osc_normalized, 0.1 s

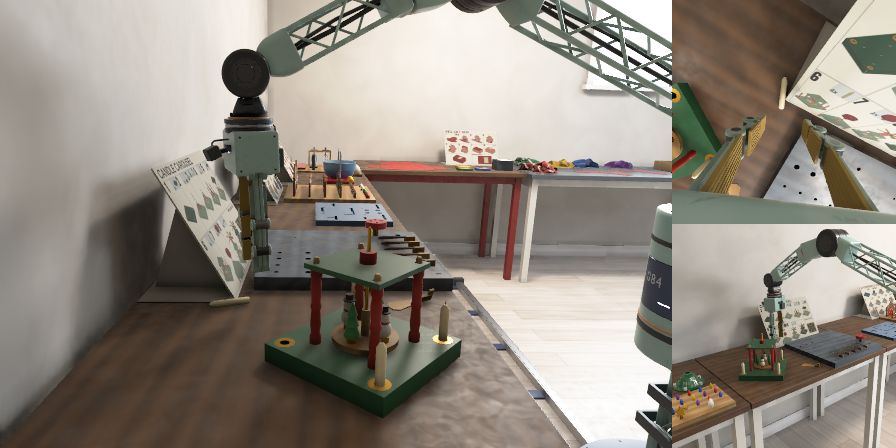R 1037 89 99, -3 -2 -100, 35 -94 0, 72. Camera 917 1035 381, -4 -97 -22, -100 3 3

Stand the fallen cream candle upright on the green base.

[0.015, 0.018, -0.037, -0.001, -0.006, -0.002, 0.18]
